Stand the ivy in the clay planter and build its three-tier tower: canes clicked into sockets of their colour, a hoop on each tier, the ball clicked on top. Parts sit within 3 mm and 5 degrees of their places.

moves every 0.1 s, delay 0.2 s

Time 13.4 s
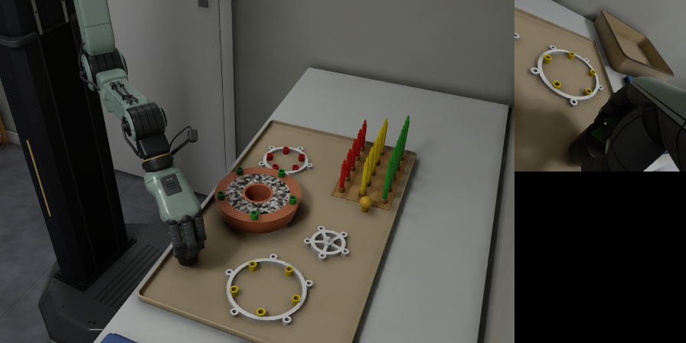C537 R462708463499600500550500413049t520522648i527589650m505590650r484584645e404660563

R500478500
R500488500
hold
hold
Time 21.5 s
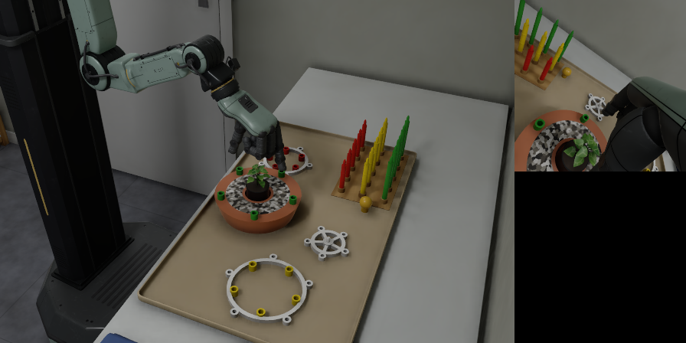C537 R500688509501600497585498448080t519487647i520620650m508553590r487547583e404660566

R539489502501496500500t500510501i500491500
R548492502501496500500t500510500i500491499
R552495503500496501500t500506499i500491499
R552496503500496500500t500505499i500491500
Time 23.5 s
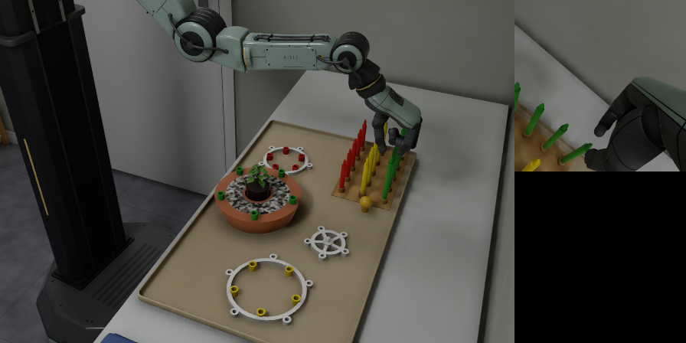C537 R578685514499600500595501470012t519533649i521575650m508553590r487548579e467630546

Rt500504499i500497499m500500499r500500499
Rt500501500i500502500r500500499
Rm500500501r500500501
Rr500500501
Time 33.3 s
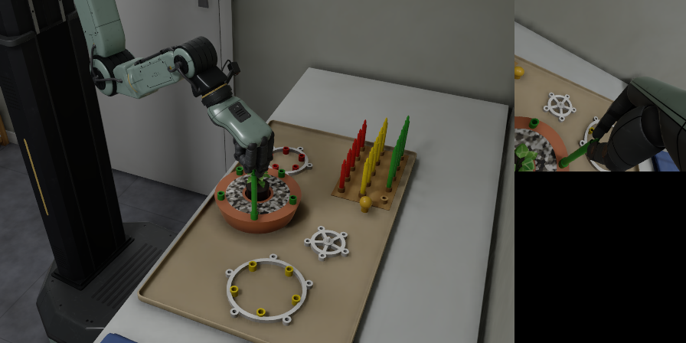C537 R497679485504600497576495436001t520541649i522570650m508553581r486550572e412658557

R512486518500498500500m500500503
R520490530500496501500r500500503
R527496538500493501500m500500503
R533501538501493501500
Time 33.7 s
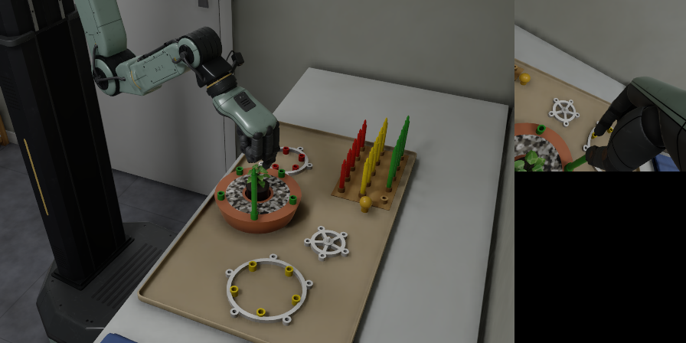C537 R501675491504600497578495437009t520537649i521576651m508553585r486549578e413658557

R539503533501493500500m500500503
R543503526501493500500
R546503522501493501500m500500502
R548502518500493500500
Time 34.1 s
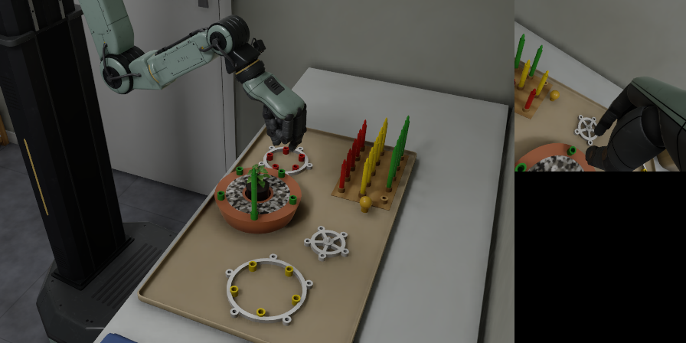C537 R517675507503600498584496446009t520537649i521576651m508553588r486549580e419658558

R549502514500494500500
R549502512501494500500
R549502511501493500500
R550503510500493499500
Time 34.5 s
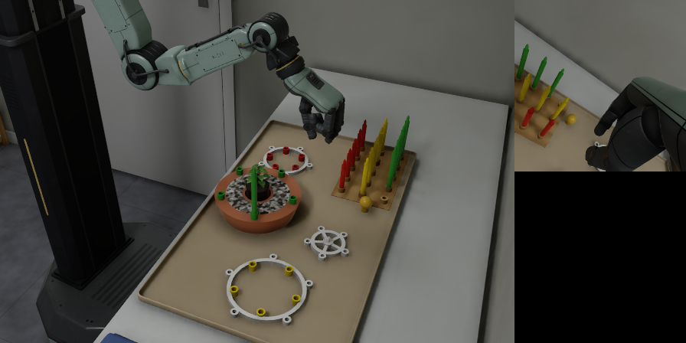C537 R538676515501600498589498455009t520537649i521576651m508553590r486549580e433653555

R550503510500494499500
R550502511500494500500
R550503510500494500500
R546506509501494499500
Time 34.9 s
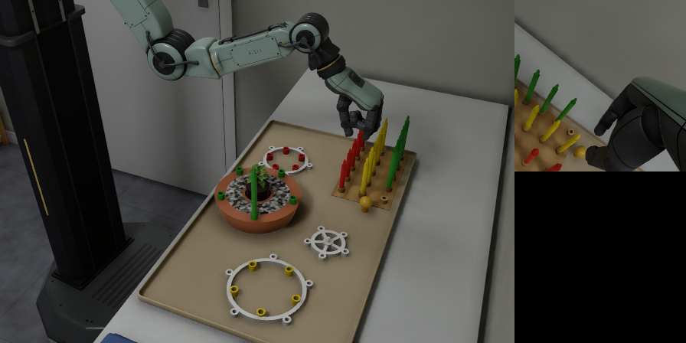C537 R560678520500600499593500464009t520537649i521576651m508553590r486549580e449645553

R540509508501494499500
R530513505500495499500
R518516502500496499500
R508513501500497499500
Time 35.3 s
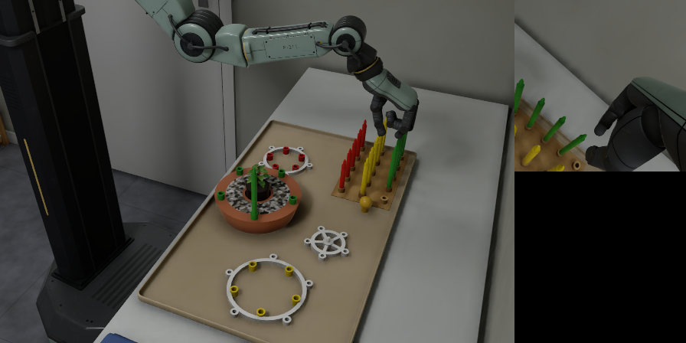C537 R580681525499600500596501473009t520537649i521576651m508553590r486549580e466633551

R502506499
R500501498
hold
hold
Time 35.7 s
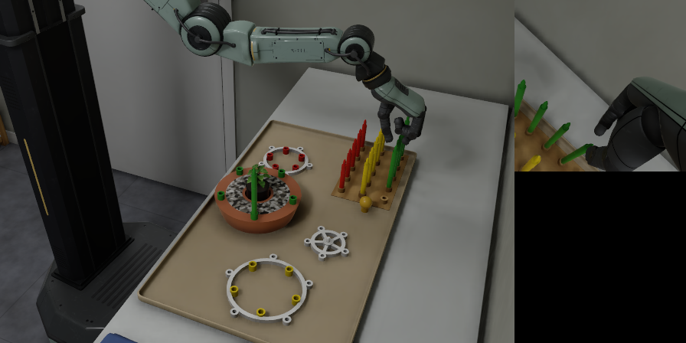C537 R583686525499600500597501476009t520537649i521576651m508553590r486549580e470628550

hold
R500507499
R500514499t500501500i500497500
R500515499t500502500i500496499
R500512499500500499500t500506499i501492498m500500497r500500498
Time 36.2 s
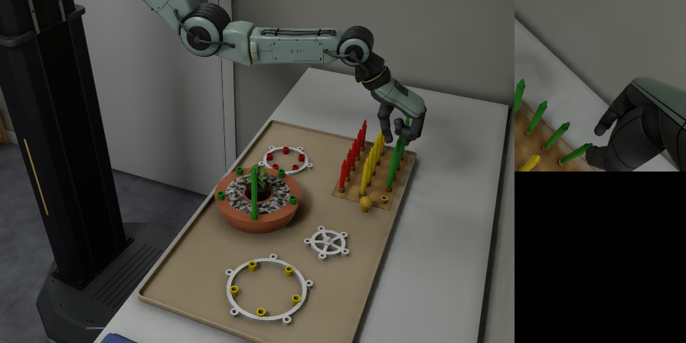C537 R583687525499600500597500476009t520537649i521576651m508553590r486549580e470629550

Rt499500500i500499500m499500500r500499500
Rt499500500m500500501r500500501
R500500500i500503501r500500501
Ri500499500
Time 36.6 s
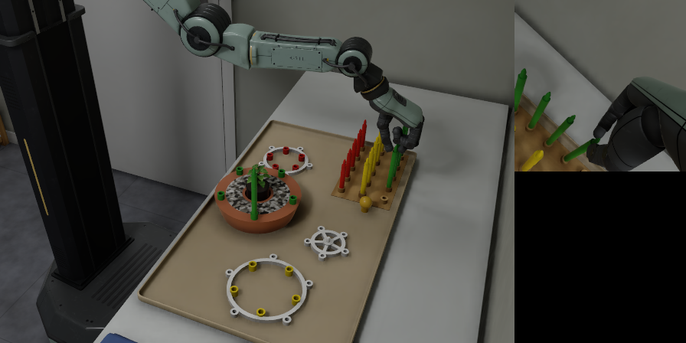C537 R583692525500600500597500476002t520540648i522570649m508553588r486549579e470629550

Rt500504500i500495500
hold
Rt501504500i501494500
Rt500504500i501494500
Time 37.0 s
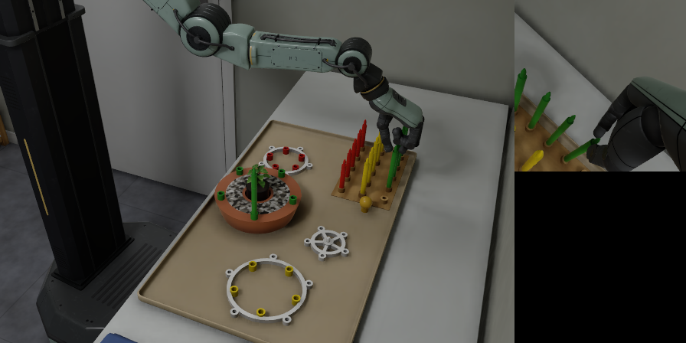C537 R583692525500600500597500476003t519540648i521571650m508553590r486549580e470629550

Rt500499500i500497500
Rt501504499i501496498m500500499r500500499
Rt501508497i501493496m500499496r500500496
R500500500i501494497
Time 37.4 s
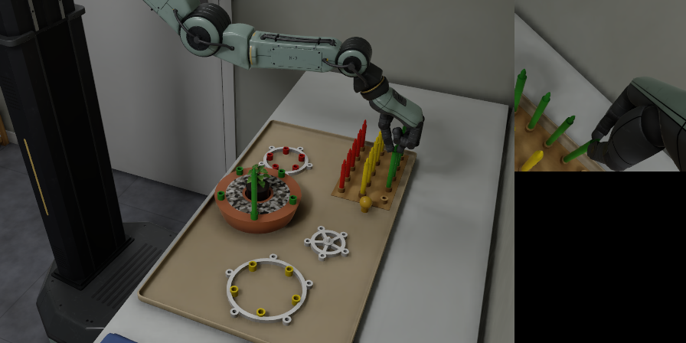C537 R583692525500600500597500476000t519542649i522566651m508553590r486549580e470629550

R500497500t501508498i501493498m500500496r500500496
R500493500m500500496r500500497
R500490500m500500496r500500497
R500487500m500500496r500501497
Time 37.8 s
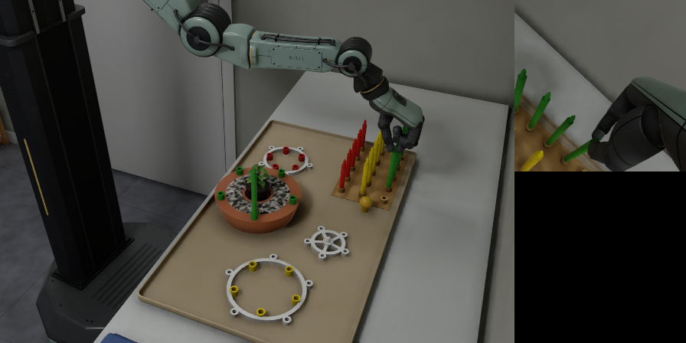C537 R583691525500600500597500476000t520544648i522566650m508552585r486549575e470629550

R500484500
R500482500m500500496r500501497
R500488500
Rm500501497r500501497
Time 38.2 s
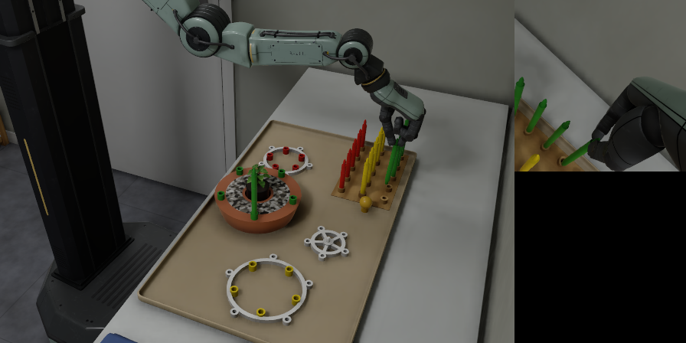C537 R583686525500600500597500476000t520544648i522566650m508552580r486549572e470629550

hold
hold
R500486500500499500500m500501499r500501499
R499470500500497500500
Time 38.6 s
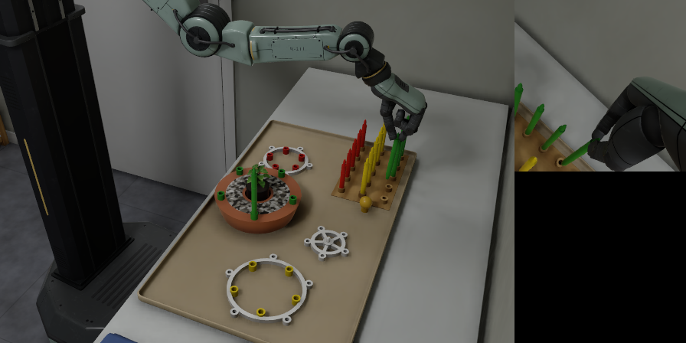C537 R583683525500600500597500476000t520544648i522566650m508553577r486551568e470629550

R499457500500496500500
R497452500500495499500
R487452500500493499500
R474458501501492500500
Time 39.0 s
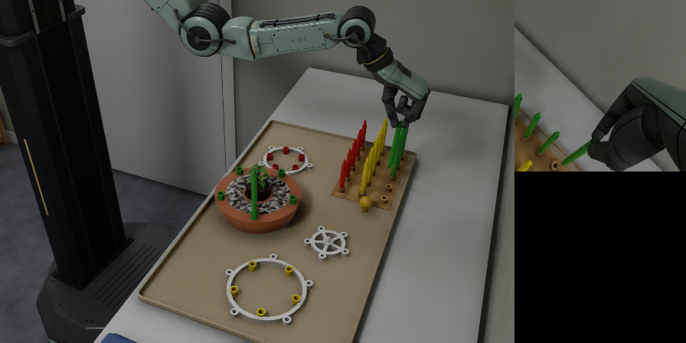C537 R583671525501600500598499480000t520544648i522565650m508554576r486552567e470628549

R460475501501493500500
R450493501500493500500
R446505501500494501500
R446509501501494501500
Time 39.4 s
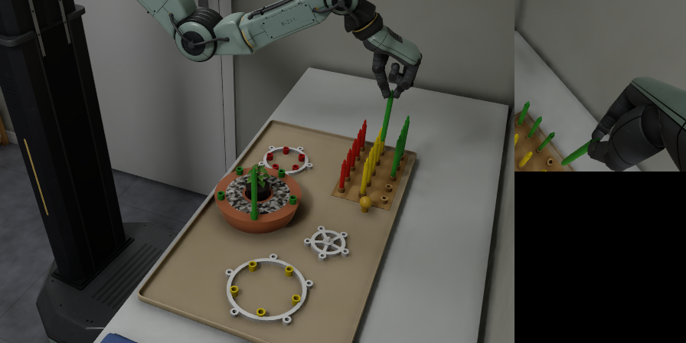C537 R573654525503600500599497490000t520544648i522566650m508554576r486552567e466632548

R447512501501494501500
R447512501501495501500
R446512501501495500500
R446512501501494500500
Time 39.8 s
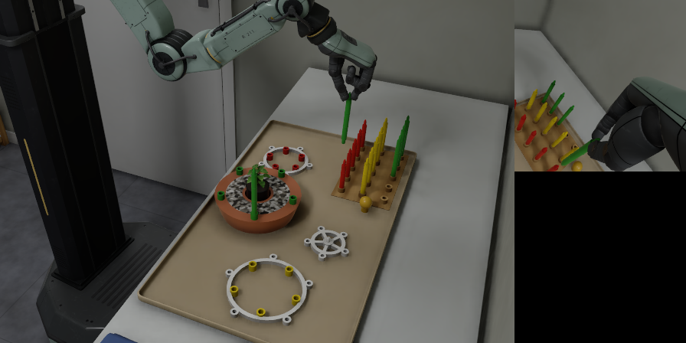C537 R549657525504600500600496499000t520544648i522566650m508554576r486552567e448645549

R446511501501494501500
R446511501500495501500
R446512501500495501500
R447512501501494501500
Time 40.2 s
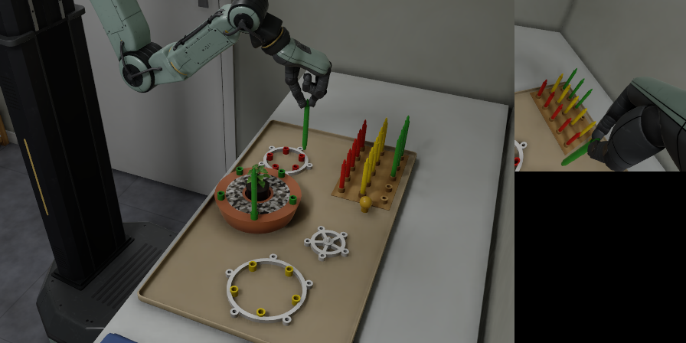C537 R525661526506600501600494508000t520544648i522566650m508554576r486552567e430654552

R448513501501494501500
R451514501500495501500
R462515501500496501500
R475514501501496501500
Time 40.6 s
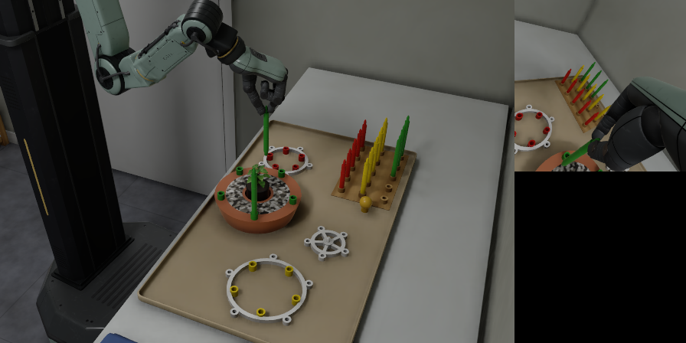C537 R502666526506600501599494516000t520544648i522566650m508554576r486552567e413659559

R487509500
R496504500
hold
hold
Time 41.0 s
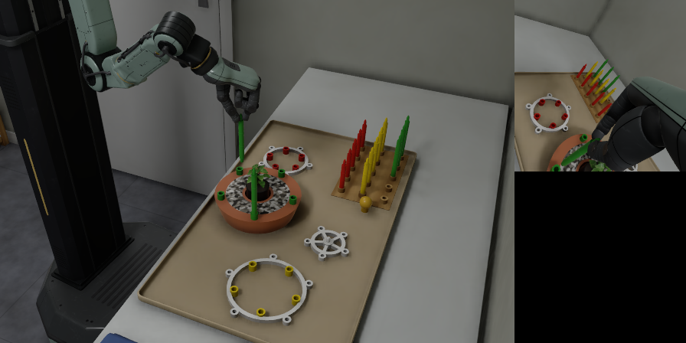C537 R490671526506600502598494521000t520544648i522566650m508554576r486552567e404660564

R498505501
R497510501
R497511501
R499509501
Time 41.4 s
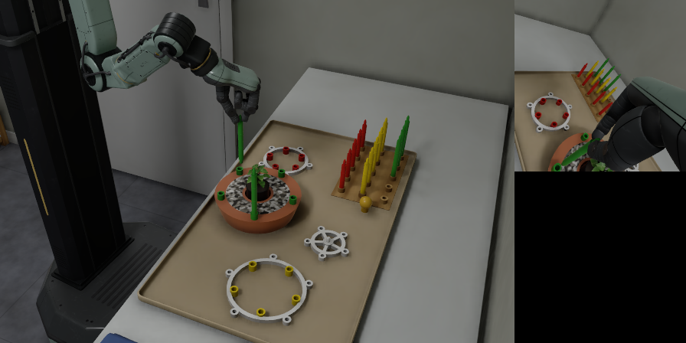C537 R489672527505600502598494521000t520544648i522566650m508554576r486552567e404660565

R500508500
R500507500
hold
hold
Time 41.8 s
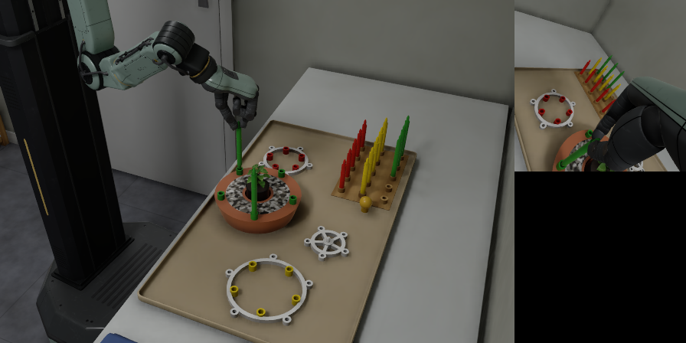C537 R489677527505600502598494521000t520544648i522566650m508554576r486552567e402660567

R500500500
hold
R500501500t501509497i502491497
R500504500t501514496i502486495
R500508500t501515495i502485494
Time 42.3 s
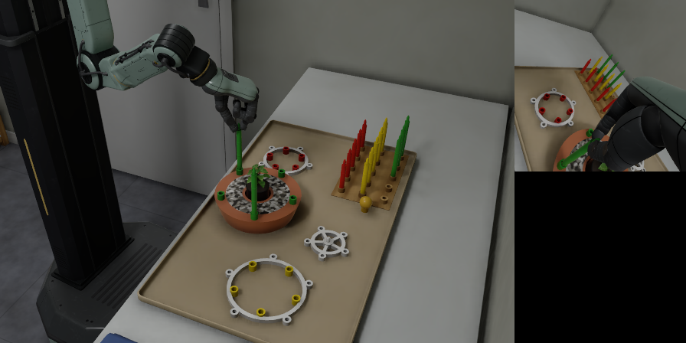C537 R489678527505600502598494521000t520544648i522566650m508554576r486552567e401660567

R500509500
R499509500
R499512500
R499515500
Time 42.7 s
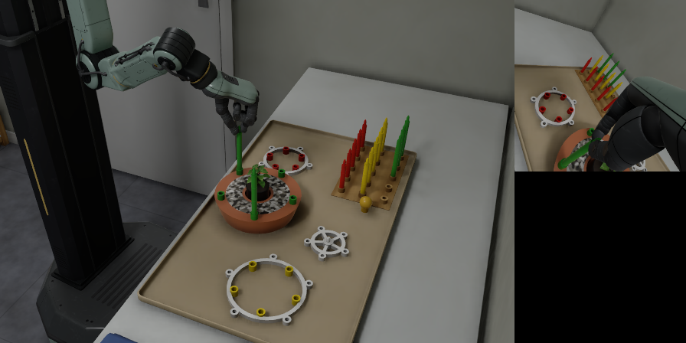C537 R489679527506600502598494521000t519545648i522565650m508554576r486552567e401660568

Rt502510497i502487496
Rt501505499i501492498m500499502r500500502
R500509500t502504499i501493498m500499504r500499503
R500505500m500499505r500498504
